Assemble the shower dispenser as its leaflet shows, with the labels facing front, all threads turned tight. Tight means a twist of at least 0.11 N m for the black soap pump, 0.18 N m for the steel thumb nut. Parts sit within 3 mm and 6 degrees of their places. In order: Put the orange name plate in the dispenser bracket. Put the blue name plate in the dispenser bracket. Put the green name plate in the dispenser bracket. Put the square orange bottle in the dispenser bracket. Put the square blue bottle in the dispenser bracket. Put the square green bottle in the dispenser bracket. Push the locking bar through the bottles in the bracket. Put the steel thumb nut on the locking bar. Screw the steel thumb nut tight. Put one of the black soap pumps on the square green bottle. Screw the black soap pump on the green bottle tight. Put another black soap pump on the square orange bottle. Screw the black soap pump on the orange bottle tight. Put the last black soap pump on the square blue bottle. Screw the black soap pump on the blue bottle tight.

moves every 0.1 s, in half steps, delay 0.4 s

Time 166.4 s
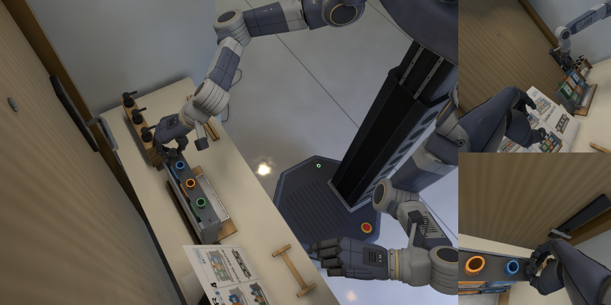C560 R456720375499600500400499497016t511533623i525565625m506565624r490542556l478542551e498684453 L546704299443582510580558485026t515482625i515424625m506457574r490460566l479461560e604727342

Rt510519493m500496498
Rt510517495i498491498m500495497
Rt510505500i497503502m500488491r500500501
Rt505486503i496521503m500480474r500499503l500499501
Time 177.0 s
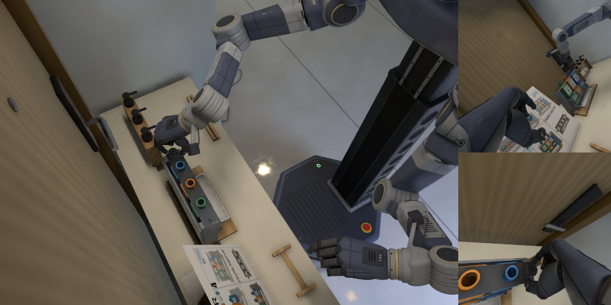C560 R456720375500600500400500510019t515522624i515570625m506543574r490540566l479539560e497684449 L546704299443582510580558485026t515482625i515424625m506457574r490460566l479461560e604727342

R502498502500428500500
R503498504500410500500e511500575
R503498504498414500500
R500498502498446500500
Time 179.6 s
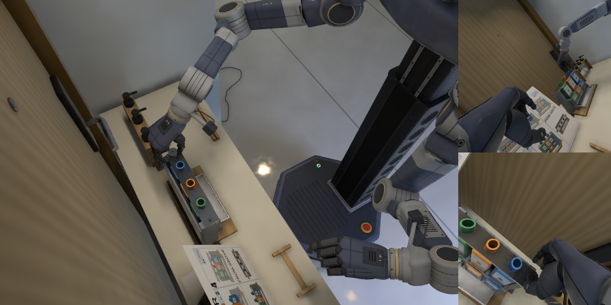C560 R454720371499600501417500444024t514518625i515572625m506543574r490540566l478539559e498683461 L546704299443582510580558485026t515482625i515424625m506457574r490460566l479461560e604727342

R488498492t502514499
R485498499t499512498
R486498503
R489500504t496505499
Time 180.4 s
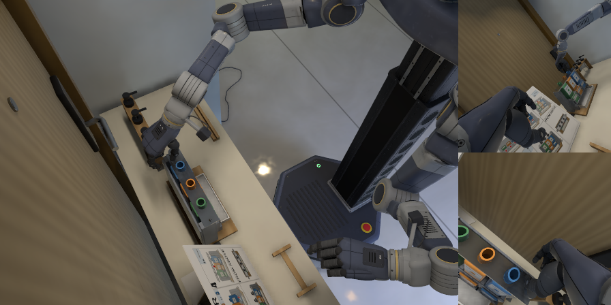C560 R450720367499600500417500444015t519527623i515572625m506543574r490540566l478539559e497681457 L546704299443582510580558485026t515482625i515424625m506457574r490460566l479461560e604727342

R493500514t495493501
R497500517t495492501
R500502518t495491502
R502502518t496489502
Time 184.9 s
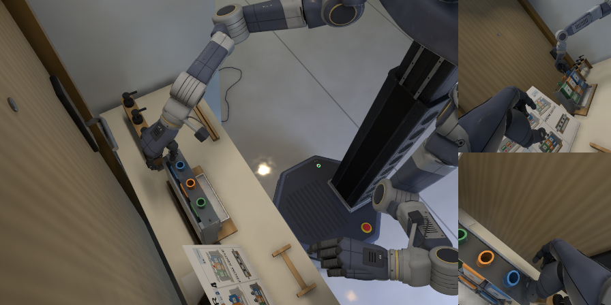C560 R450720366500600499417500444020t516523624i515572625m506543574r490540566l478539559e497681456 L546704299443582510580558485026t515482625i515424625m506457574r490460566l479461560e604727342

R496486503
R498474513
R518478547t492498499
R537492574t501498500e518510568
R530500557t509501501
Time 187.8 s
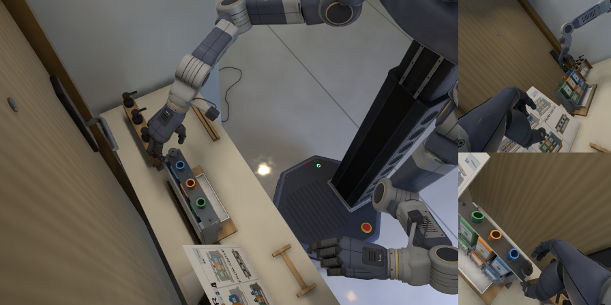C560 R455718376499600501426500433050t515517624i523581625m506582625r490540566l478539559e500682466 L545704299443582510580558485026t515482625i515424625m506457574r490460566l479461560e604727342

R504502499500484500500t501507499i500493499m500494499r500500499l500500499
R504502499500484500500t500498501i500498501m500497501r500500501l500500501
R502502500500486500500t500506500i500497500m500497500r499500500l500501500e496494501
R502502500500486500500t501514497i499494499m500494498r500501498l500500498
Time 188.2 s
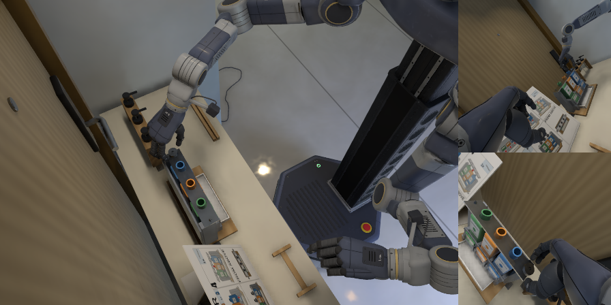C560 R455719376499600500434499425034t515525623i523574625m506574625r490540565l479539559e500683467 L546704299443582510580558485026t515482625i515424625m506457574r490460566l479461560e604727342

R504502501500486500500t500497500i501500500m500501500r500500501l500500501
R504502499500486500500i501502500m500502501l500499501
R504502499500486500500t499490501i501503500
R504502499500488500500t500496501
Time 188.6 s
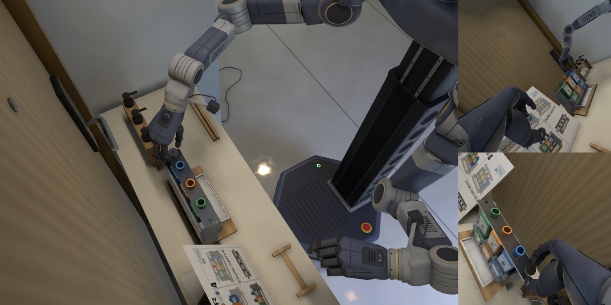C560 R455720375499600500443500418027t515528624i523570625m506570625r490540565l479540559e500683468 L546704299443582510580558485026t515482625i515424625m506457574r490460566l479461560e604727342

R502500500500492500500
hold
R502498502t500501500i500499500
Rt500506500i500496500m500495500
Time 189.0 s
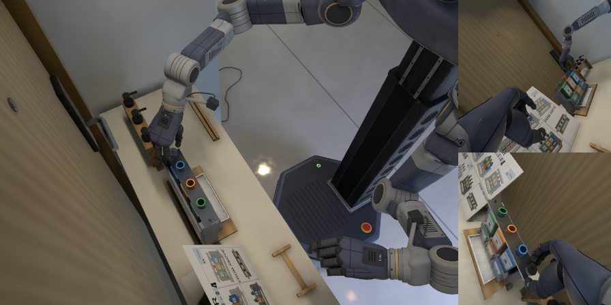C560 R456720375499600500452500412033t515523624i524571625m506571625r490540566l478539560e500683468 L545704299443582510580558485026t515482625i515424625m506457574r490460566l479461560e604727342

R502500502
Rt500505500i500496500m500495500
Rt500505500i500496501m500500499
Rt500505500i500496501m500500499
Rt500504500i499495500
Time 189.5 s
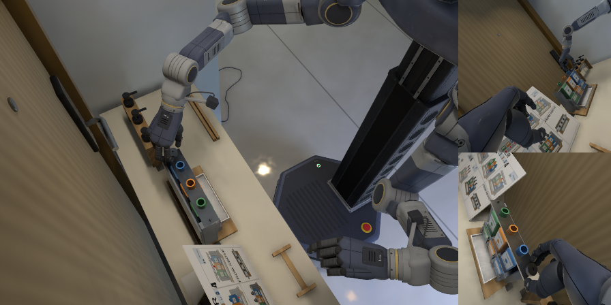C560 R456720375499600500454500411031t515524625i524570625m506569625r490540566l478539560e500683468 L545704299443582510580558485026t515482625i515424625m506457574r490460566l479461560e604727342

Rt500505498m500496499r500500499
Rt501513495i498492497m500492498r500500497l501501498
Rt502522492i498488496m499488496
Rt502523492i498487496r500500497l501500497
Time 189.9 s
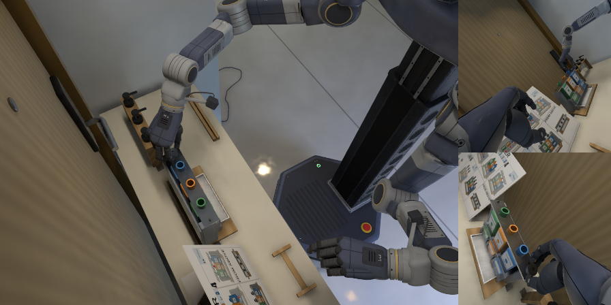C560 R456720375499600500454500411022t515530625i524566626m506567625r490540566l478539560e500683468 L545704299443582510580558485026t515482625i515424625m506457574r490460566l479461560e604727342

R502498502500504500500t502519494i499490497m500491497r500500497l501500498
R502498502500518500500t501515495i499492497m500493498r500500497l500500498
R502498502500532500500r500500497l500500498
R502498502500538500500r500500497l500500498
R500498502500540500500t503514495l500501498e496496493
R500498502500540502500t505516494i497490497m500491496r500501497l500501498
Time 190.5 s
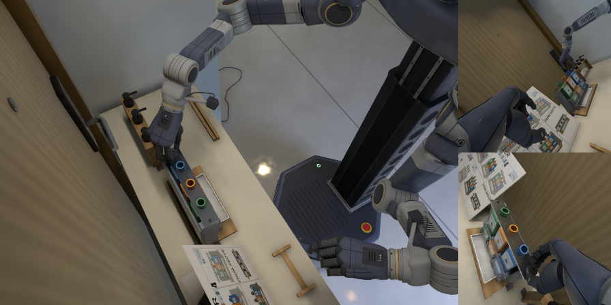C560 R456721375499600500453500412018t515532624i524564626m506565625r490540562l479539556e500683468 L546704299443582510580558485026t515482625i515424625m506457574r490460566l479461560e604727342

R498498502500540502500t507519494i497489497m500490496l500501498
R499498504500540500500t509521492i497488496m500489495l500501498
R502496502500540500500m500491496r499501499
R502498502500540500500l500501499
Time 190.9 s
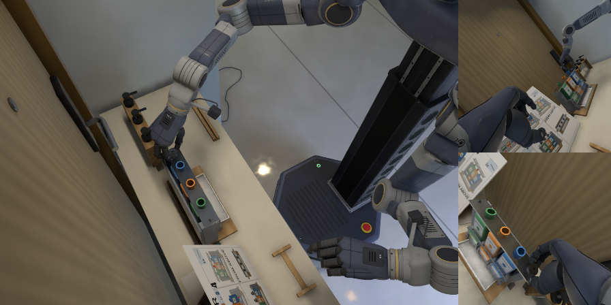C560 R456721375500600500435500424017t512533624i525564625m506566625r490540559l479540554e500683467 L546704299443582510580558485026t515482625i515424625m506457574r490460566l479461560e604727342

R502498502500540500500t511521493r500502499e493496473
R504496499500540500500
R504498499500540502500t512521493i496486496m500493498
R502498500500542500500
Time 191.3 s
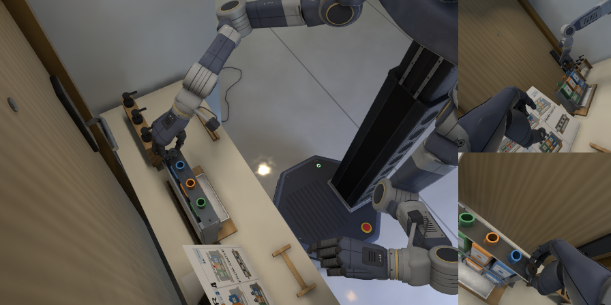C560 R456721375499600500413500450016t510533623i525564625m506564624r490541557l478541551e500684463 L545704299443582510580558485026t515482625i515424625m506457574r490460566l479461560e604727342

R502498500500542500500t516520493i496485495
R504498497500540500500
R505498495500534500500e493492463
R505498493500520500500t516520492m500499500
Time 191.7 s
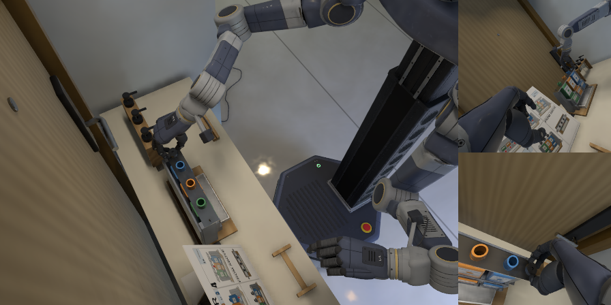C560 R456721375499600500403499477015t508534623i525565625m506563624r490543556l478542551e498684458 L545704299443582510580558485026t515482625i515424625m506457574r490460566l479461560e604727342

Rt508521493i498485496m500496499
hold
hold
Rt509518494
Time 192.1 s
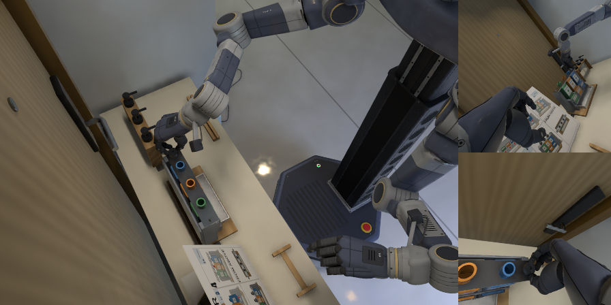C560 R455721376499600500400499507011t509535623i524564625m506557622r490543556l478542551e497684451 L545704299443582510580558485026t515482625i515424625m506457574r490460566l479461560e604727342

Rt509512497i498494499m500496498r499500500
Rt504491503i498511502m499487483r499500502l500500501
Rt503469504i494529501m499487468r500499502l501498502
R504498491t506457501i493536498m500491460r500499504l501499503
Rt506465498m501498473r500498508l500499504
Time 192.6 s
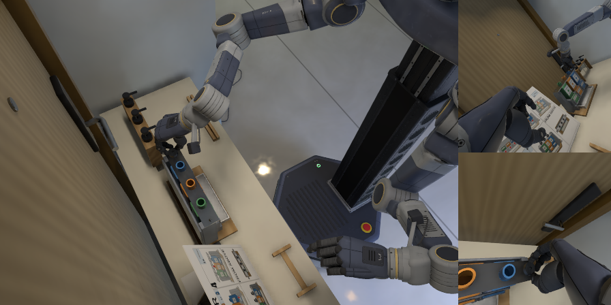C560 R456721376499600501401499510008t507537623i525564626m506556622r490543556l478542551e497684450 L545704299443582510580558485026t515482625i515424625m506457574r490460566l479461560e604727342

R504498499500500500500t504478496i495514496m501499487l500499503
R503498504m501499494
Rm500501496r500500502l500500502
Rl500500502
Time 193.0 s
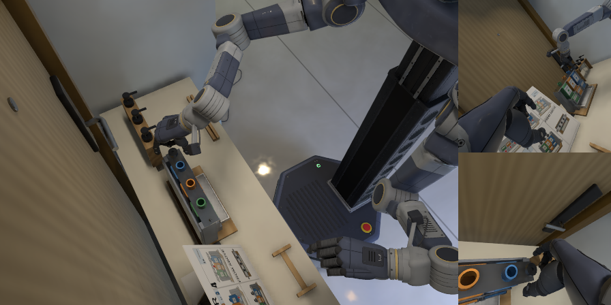C560 R456720375499600500400499509052t512502626i519596627m505543584r490542559l479541553e497684449 L545704299443582510580558485026t515482625i515424625m506457574r490460566l479461560e604727342

hold
Rl501500502
hold
hold
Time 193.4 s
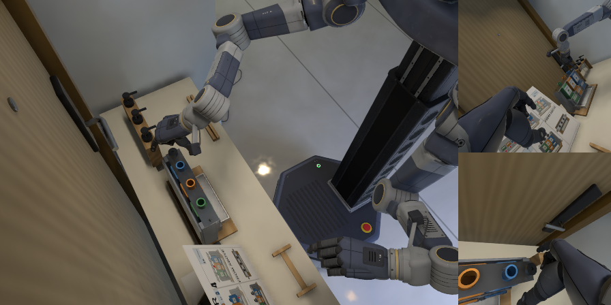C560 R456720375499600500400499510071t515488623i515605624m506543575r490540566l478540557e497684449 L546704299443582510580558485026t515482625i515424625m506457574r490460566l479461560e604727342

hold
Ri502501500m500500506
Ri505501500m499507527
Ri507500501m499533545l500499501
Ri506500501m500555541
Rm501548521
Rm502531504
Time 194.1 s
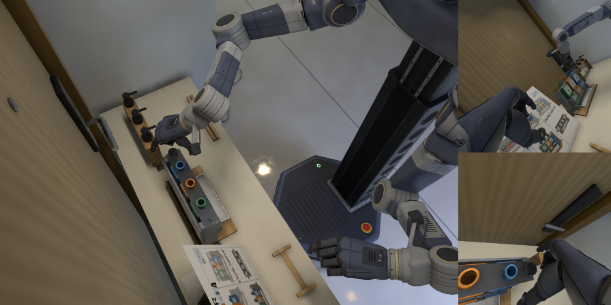C560 R456720375499600500400499510072t515487623i516606624m506543579r490540566l479540559e497684449 L546704299443582510580558485026t515482625i515424625m506457574r490460566l479461560e604727342

Rm501514499
hold
R502498500500494500500t500506502i501494501m500493500
R502500500500478500500t500512501i501488500m500487500
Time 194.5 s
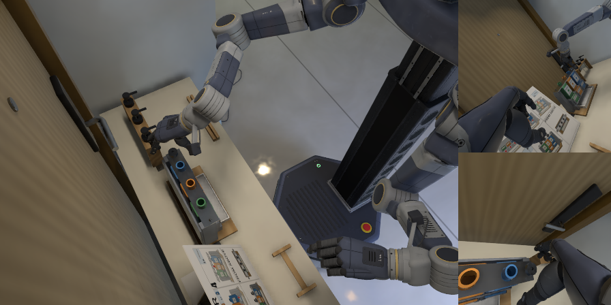C560 R456720375499600500400499510096t515487623i523604625m506597626r490540566l479539560e497684449 L546704299443582510580558485026t515482625i515424625m506457574r490460566l479461560e604727342

R500500502500464500500t500511501m500487500
R500498502500460500500t500511500i500495498m500488500
R502498502500458500500t500511500i500492499m500488500
R502500502500458500500t500512500i500487500m500488500e505496536
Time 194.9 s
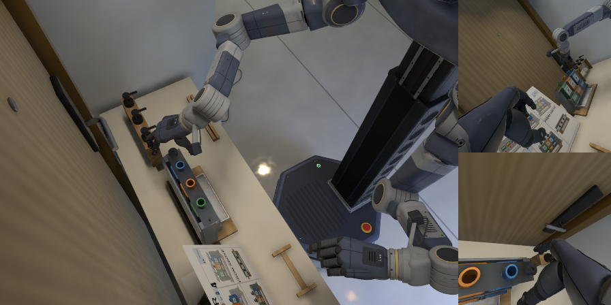C560 R456720375499600500400499506094t515491624i524599626m506601625r490540566l479539560e497684449 L546704299443582510580558485026t515482625i515424625m506457574r490460566l479461560e604727342

R502498500498458500500t500511500i500487500m500488500
R500496500498458500500t500510500i500488500m500488500
R502498502500460498500t500510500i500495500m500495500
R502500502500460498500t500508500i500495500m500496500
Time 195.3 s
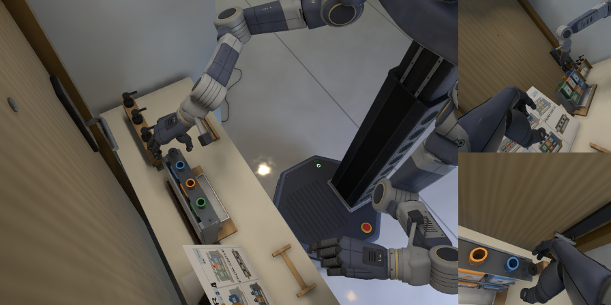C560 R456721375499600501403499475064t515506625i524587625m506584625r490540566l479539560e498685456 L546704299443582510580558485026t515482625i515424625m506457574r490460566l479461560e604727342

R500498500498458500500t500503500i500497500e502494520
R500498500498458500500i500499500m500499500
R502498500500458500500t501509498i499495499m500495499r500500498l500500498
R502498500500458500500t500503499i500499500m500499500r501500500l501500500
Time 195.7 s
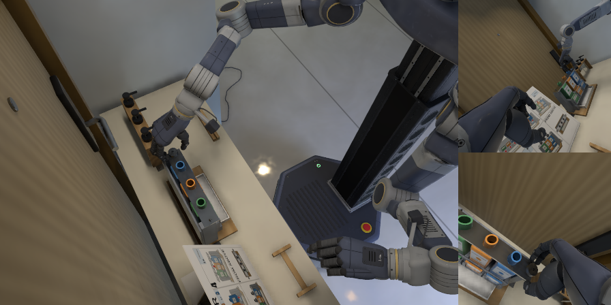C560 R456720375500600500416500447039t515519625i524574625m506573625r490540566l479539560e499684463 L546704299443582510580558485026t515482625i515424625m506457574r490460566l479461560e604727342

R502498502500458500500t499500500m500501500r500500501
R502500502500458500500t499497501r500500501l500500501
R502500500500466500500
R502498500498486500500t500499500e498494498
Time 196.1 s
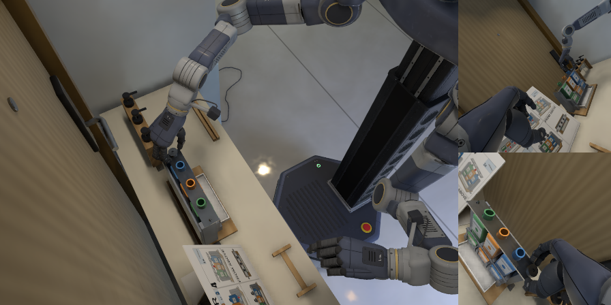C560 R456720374500600500437500423029t515525624i523570625m506569625r490540565l478539559e500683467 L546704299443582510580558485026t515482625i515424625m506457574r490460566l479461560e604727342

R502498502500504500500
R502498502500512500500
R502498500500514500500t500505500i500496500m500495500
hold
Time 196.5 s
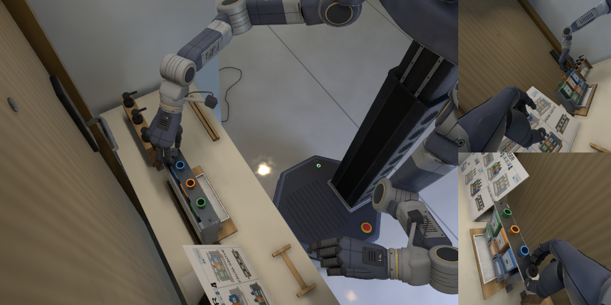C560 R456720374500600500459500409033t515523624i524570625m506571625r490540566l478539560e500683467 L545704299443582510580558485026t515482625i515424625m506457574r490460566l479461560e604727342

Ri500496500m500495500
Rt500504500i500496500m500495500
Rt500499500i500496500m500495500
Ri500496500m500498500
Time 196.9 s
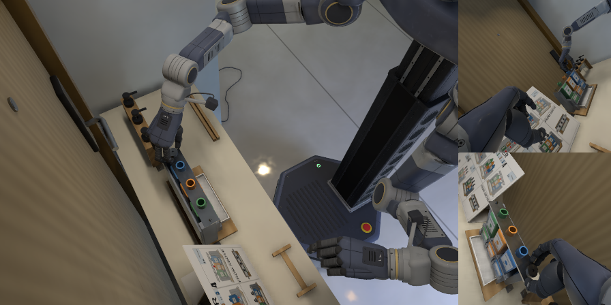C560 R456720374500600500453500412031t515524624i524570625m506570625r490540566l478539560e500682467 L546704299443582510580558485026t515482625i515424625m506457574r490460566l479461560e604727342

Ri500496500m500501500
Ri500496500
Ri500495500
Rt501508499i499497499m500496499r500500499l501500499
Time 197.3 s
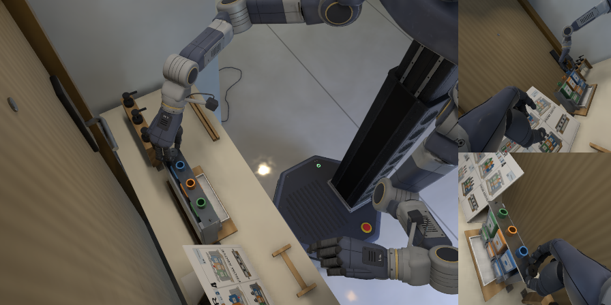C560 R456720374500600500452500412022t515526624i524563625m506564626r490540566l478539560e500682467 L545704299443582510580558485026t515482625i515424625m506457574r490460566l479461560e604727342

Rt502515496i498494497m500492497r500500497l501500497
Rt502516496i498494497m500492497
Rt502517495i499492497m500492497r500500497l501500497
Rt502519494i499490497m499490496r500500497l501500497
Rt502522492i498489496m499489495r500500497
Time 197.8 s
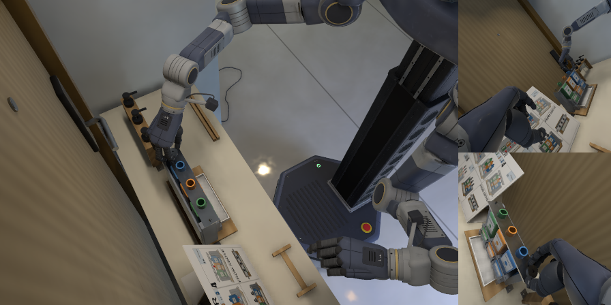C560 R456720374500600500452500412020t515528624i524560626m506564625r490540566l479539559e500682467 L546704299443582510580558485026t515482625i515424625m506457574r490460566l479461560e604727342

Rr500500497l500500498
Rt502522492i498489496m500488495r500500497l500500498
R502498502500504500500t502525492i498487496m500487495l500501498
R502498502500514500500t503526490i498487495m499486494r500501498
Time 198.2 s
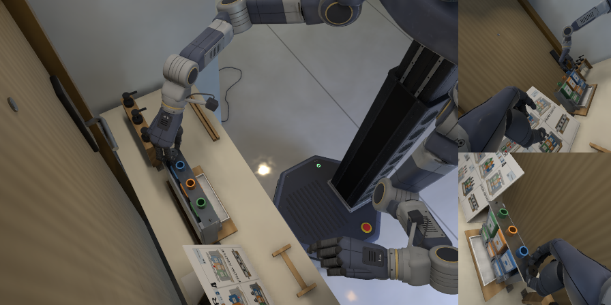C560 R456720374500600500452500412017t515529624i524560625m506563625r490540562l480539555e500682467 L546704299443582510580558485026t515482625i515424625m506457574r490460566l479461560e604727342

R502498502500522500500t502522492i497489496m499488495l500501499
R502498502500526500500m499487495r499501499l500501499
R500498502500526500500t504523492r499501499
R500498502500526500500t506527490i498488495m499485493l500501499
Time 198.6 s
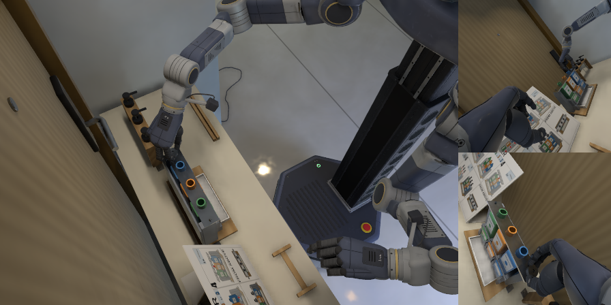C560 R456720374500600500450500413017t515529624i524559625m507563625r491540558l479540553e500682467 L545704299443582510580558485026t515482625i515424625m506457574r490460566l479461560e604727342

R500498502500528500500t507530488i498486494m499483492r500501499
R501498504500528500500t509532487i497486494m499482492r500501499l500501499e495494493
R500498502500526502500r500501499
R500498502502526502500r500501499
